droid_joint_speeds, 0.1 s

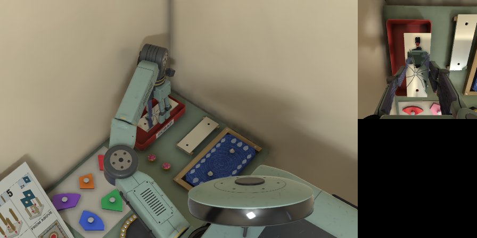R joints 6 104 82 66 79 103 20, 697 -396 81, -1 0 -100, -100 7 1, 53. Torso joints 534. Base. Camera -103 618 1559, 37 -53 -76, -81 -58 1

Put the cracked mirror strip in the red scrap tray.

[0.04, -0.04, 0.04, -0.11, 0.04, -0.04, 0.08, 0.62, 0.000, 0.000, 0.000, 0.00]
